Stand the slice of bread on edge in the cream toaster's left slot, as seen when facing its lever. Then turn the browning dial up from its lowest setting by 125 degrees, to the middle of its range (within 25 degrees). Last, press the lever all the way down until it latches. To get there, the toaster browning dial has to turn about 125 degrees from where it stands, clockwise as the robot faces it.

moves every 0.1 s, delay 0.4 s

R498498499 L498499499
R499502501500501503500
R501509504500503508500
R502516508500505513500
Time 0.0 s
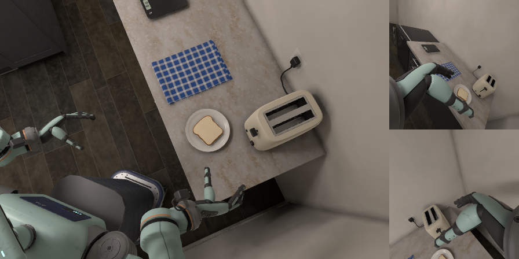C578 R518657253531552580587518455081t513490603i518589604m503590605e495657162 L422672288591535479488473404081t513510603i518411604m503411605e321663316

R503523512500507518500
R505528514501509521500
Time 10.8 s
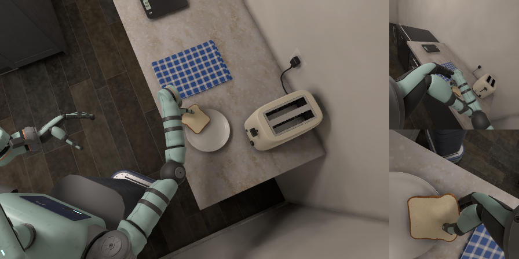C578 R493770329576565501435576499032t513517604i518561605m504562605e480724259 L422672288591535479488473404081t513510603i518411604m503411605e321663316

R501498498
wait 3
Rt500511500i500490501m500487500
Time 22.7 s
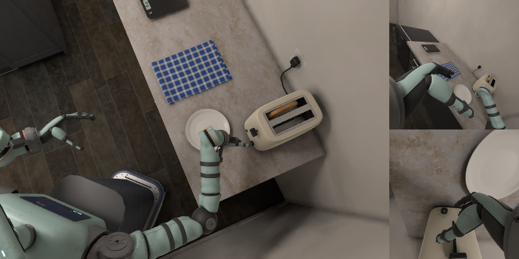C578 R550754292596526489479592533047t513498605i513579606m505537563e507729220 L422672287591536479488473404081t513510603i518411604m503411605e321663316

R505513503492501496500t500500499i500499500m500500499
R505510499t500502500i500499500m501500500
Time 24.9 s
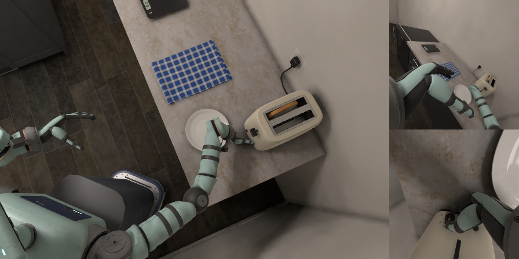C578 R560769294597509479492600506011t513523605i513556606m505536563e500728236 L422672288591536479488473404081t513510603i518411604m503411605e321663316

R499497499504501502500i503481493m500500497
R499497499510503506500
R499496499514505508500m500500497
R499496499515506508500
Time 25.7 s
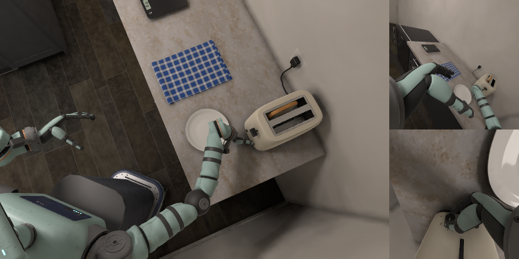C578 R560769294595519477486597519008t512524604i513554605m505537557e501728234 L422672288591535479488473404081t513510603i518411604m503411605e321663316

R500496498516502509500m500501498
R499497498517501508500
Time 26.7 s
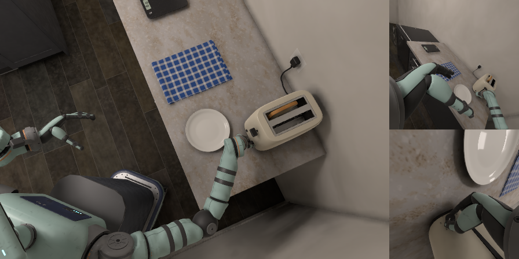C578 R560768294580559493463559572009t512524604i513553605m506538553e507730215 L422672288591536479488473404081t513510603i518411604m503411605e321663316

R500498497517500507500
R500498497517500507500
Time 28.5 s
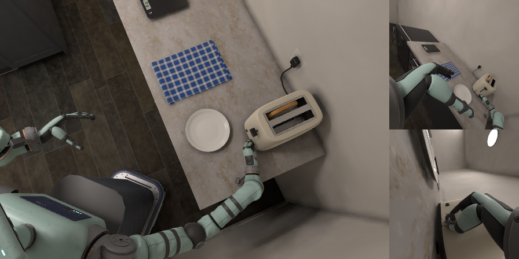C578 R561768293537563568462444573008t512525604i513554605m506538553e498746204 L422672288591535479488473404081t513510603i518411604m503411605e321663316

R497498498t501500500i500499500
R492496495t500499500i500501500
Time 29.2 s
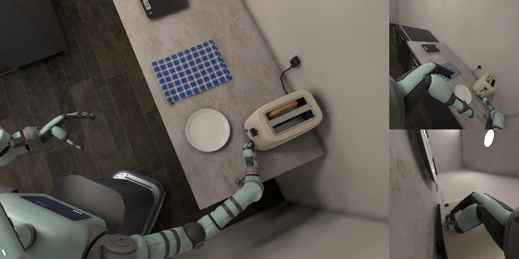C578 R560768292536563569462442573010t513524604i512556606m506538553e497747202 L422672288591536479488473404081t513510603i518411604m503411605e321663316

R488480502485501490500m500500506
R489478502485501490500t500499501m500500504
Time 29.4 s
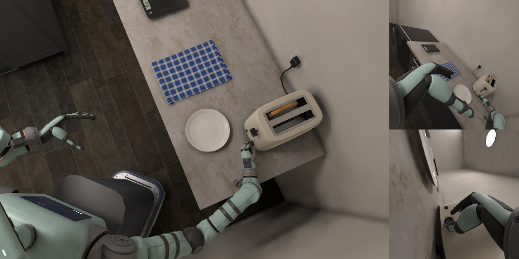C578 R558766290537564567462445574011t512523604i513556606m506538553e496748198 L422672287591536479488473404081t513510603i518411604m503411605e321663316

R491472502485501490500
R493466502485502490500m500500502
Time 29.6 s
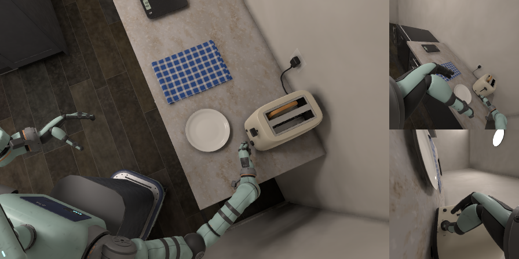C578 R555763290541567561460453579015t512520604i513559606m506537555e498746193 L422672287591536479488473404081t513510603i518411604m503411605e321663316

R494463502484502490500
R495463502484502491500
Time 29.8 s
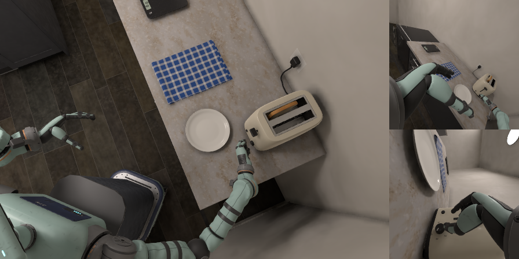C578 R553758290549571551457469585017t512519604i513561606m506536560e504737188 L422672288591536479488473404081t513510603i518411604m503411605e321663316

R496462503485502491500
R500464504486502491500e510473520
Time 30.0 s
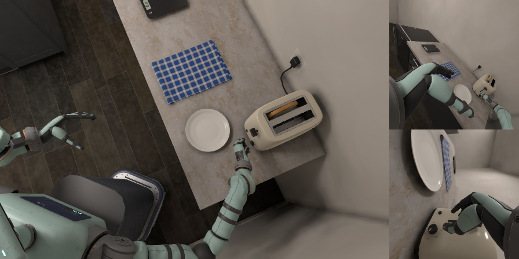C578 R552754291553572544456479587018t512518605i513561606m506536561e506733188 L422672288591536479488473404081t513510603i518411604m503411605e321663316

R510473506491501494500
R518485509496500497500
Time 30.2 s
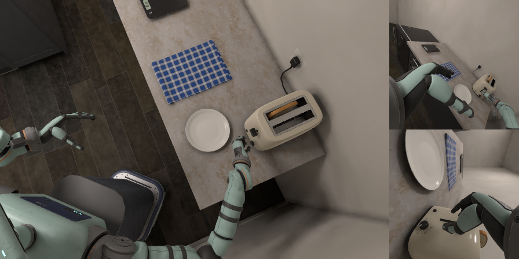C578 R551747291560573534457493590018t512518605i513561606m506536562e511725189 L422672287591536479488473404081t513510603i518411604m503411605e321663316

R515500507
R507512504
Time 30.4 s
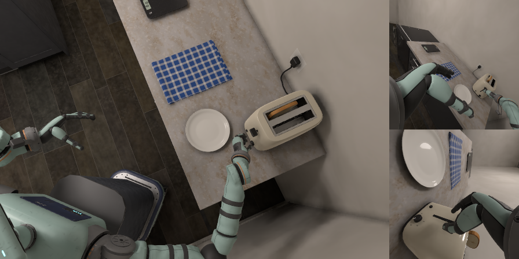C578 R550739291565572525458507591018t512518605i513561606m506536562e514718192 L422672288591536479488473404081t513510603i518411604m503411605e321663316

R502518501
R499521499
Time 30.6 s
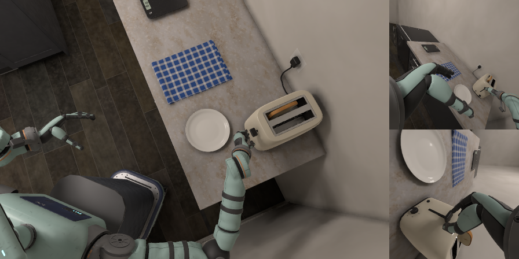C578 R553733292569570518460516590018t512518605i513561606m506536562e515714196 L422672288591535479488473404081t513510603i518411604m503411605e321663316

R499524499
R499525500i501501500
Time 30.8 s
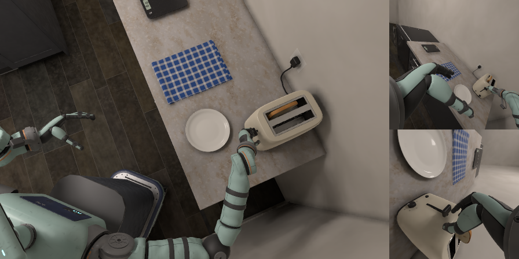C578 R557733294569570518460517590018t512518605i513561606m506536562e515714200 L422672288591536479488473404081t513510603i518411604m503411605e321663316

R500526500
R500526499
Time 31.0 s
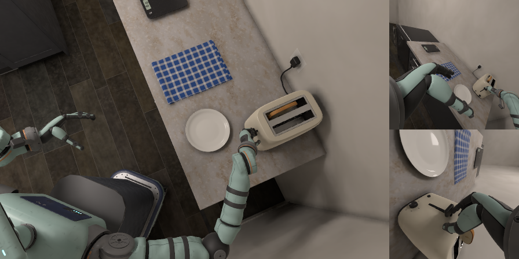C578 R557736295569570518460517590017t512518605i512560605m506536562e515716200 L422672287591536479488473404081t513510603i518411604m503411605e321663316

R500524499i501502501
R500521499
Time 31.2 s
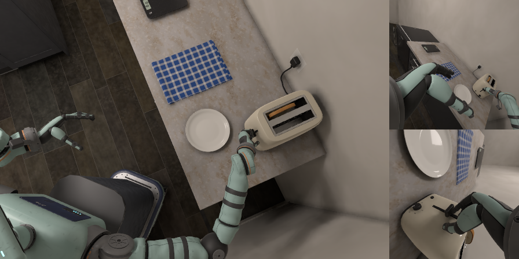C578 R557741295570569518460517590017t512518605i512560605m506536562e514718200 L422672287591535479488473404081t513510603i518411604m503411605e321663316

R499514499i502503501
R499503499i501501500
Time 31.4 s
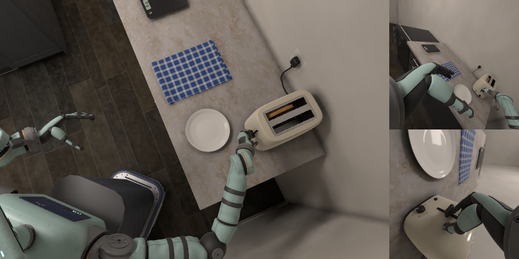C578 R557746295570569518460517590017t512518605i512559605m506536562e513720200 L422672287591535479488473404081t513510603i518411604m503411605e321663316

Ri501502500
hold
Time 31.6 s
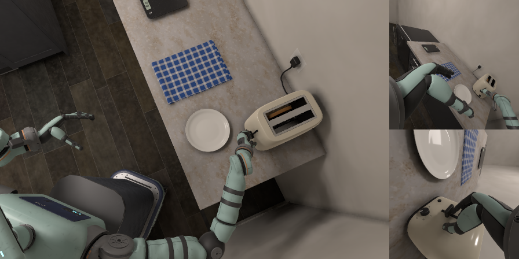C578 R557750295570569518460517590017t512518605i512559605m506536562e512723200 L422672287591535479488473404081t513510603i518411604m503411605e321663316

Ri502502501
R499504499i502502501
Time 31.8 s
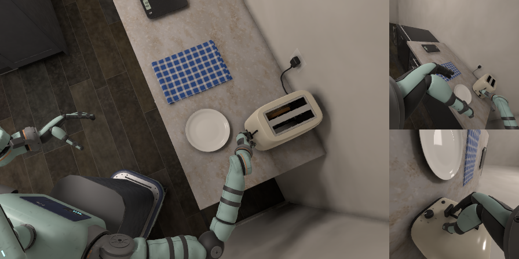C578 R557753295570569518460517590017t512518605i512559605m506536562e512724200 L422672288591536479488473404081t513510603i518411604m503411605e321663316

R499506498
hold
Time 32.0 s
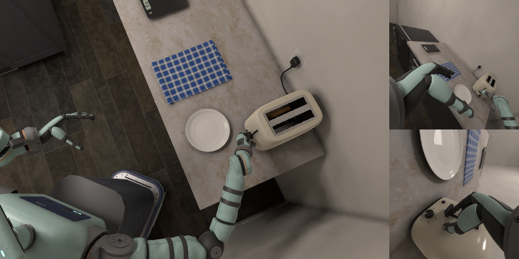C578 R558753295570569518460517590017t512518605i512560605m506536562e512724200 L422672287591535479488473404081t513510603i518411604m503411605e321663316

hold
Ri503502501
hold
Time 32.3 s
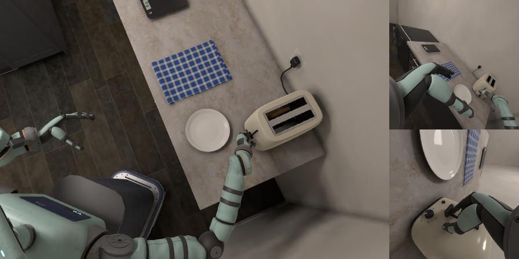C578 R557753295570569518460516590017t512518605i512560605m506536562e512724200 L422672287591535479488473404081t513510603i518411604m503411605e321663316

R498504499t500498500i503504501
R494497497497500501500t500493499i504511500
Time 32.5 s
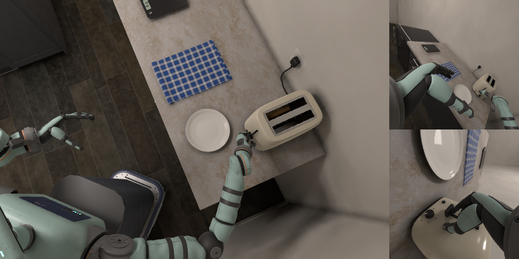C578 R557753295570569519460516590017t512518605i512560605m506536562e512724200 L422672287591535479488473404081t513510603i518411604m503411605e321663316

R489487494t501487500i505519500
R483474492498500501500t500483500i505525498
R478463490t500482500i501521498
R477458489t500483498i497513498e505481490
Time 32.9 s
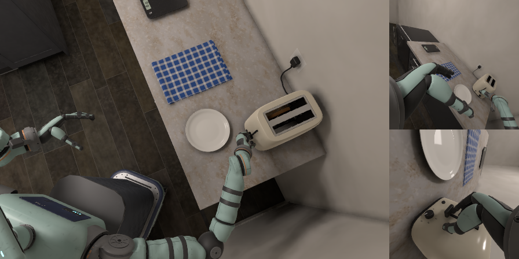C578 R557753295570569518460516590018t512517605i512560605m506536562e512724200 L422672287591535479488473404081t513510603i518411604m503411605e321663316

R479456490i496504499
R484457493
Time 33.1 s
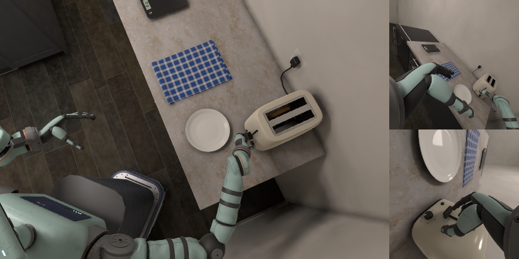C578 R554750294569570517460518590033t513510605i516574606m506536562e512723198 L423672288591536479488473404081t513510603i518411604m503411605e321663316

R489459496
R492465497
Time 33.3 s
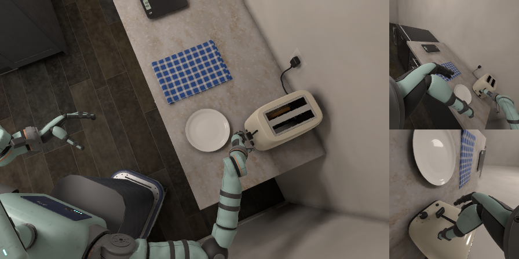C578 R550742292569570516460518590052t512498605i517588604m506536562e514718195 L423672288591536479488473404081t513510603i518411604m503411605e321663316

R494474498
R496485498
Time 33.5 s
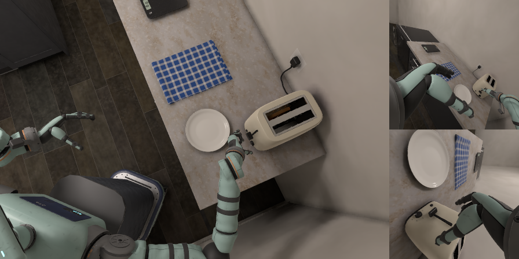C578 R546733290569570516460518590059t512491603i514590604m506536562e515714193 L422672287591535479488473404081t513510603i518411604m503411605e321663316

hold
hold
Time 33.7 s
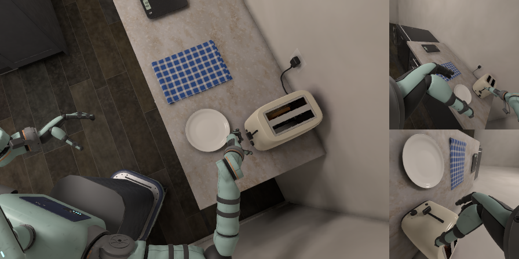C578 R544724289569570516460518590060t513490603i513589604m506536562e516708193 L422672287591536479488473404081t513510603i518411604m503411605e321663316

hold
hold
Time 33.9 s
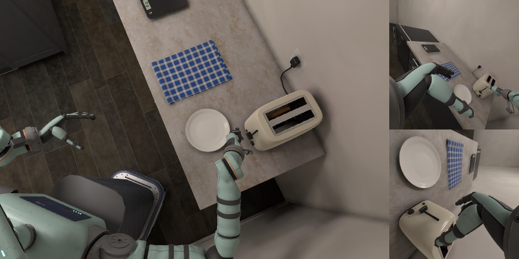C578 R543720289569570516460518590060t513490603i513589604m506536562e517705193 L422672288591536479488473404081t513510603i518411604m503411605e321663316

hold
hold
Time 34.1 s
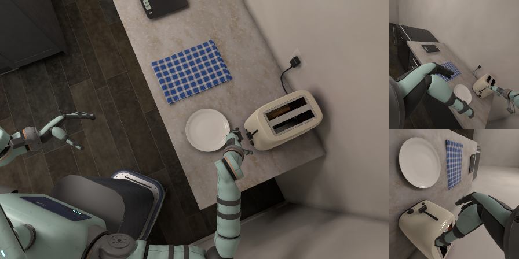C578 R543719289569571516460518590060t513490603i513589604m506536562e517704193 L422672287591536479488473404081t513510603i518411604m503411605e321663316

hold
hold
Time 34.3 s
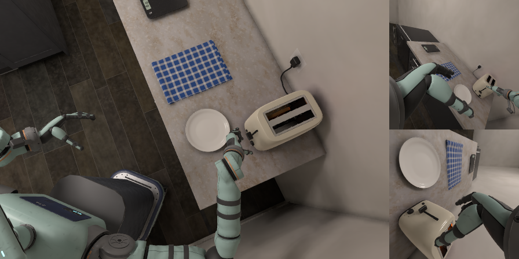C578 R543719289569571516460518590060t513490603i513589604m506536562e517704193 L422672287591536479488473404081t513510603i518411604m503411605e321663316

hold
hold
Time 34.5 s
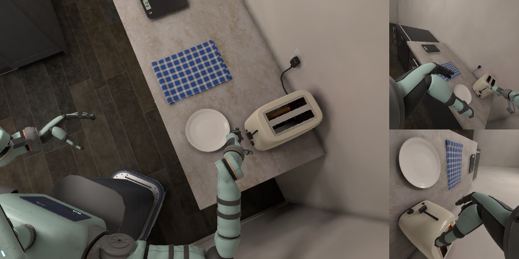C578 R543719289569571516460518590060t513490603i513589604m506536562e517704193 L422672288591536479488473404081t513510603i518411604m503411605e321663316

hold
hold
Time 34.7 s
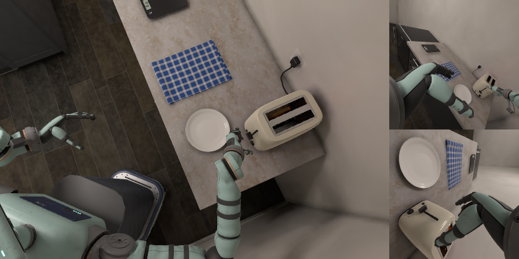C578 R543719289569571516460518590060t513490603i513589604m506536562e517704193 L422672288591536479488473404081t513510603i518411604m503411605e321663316

done
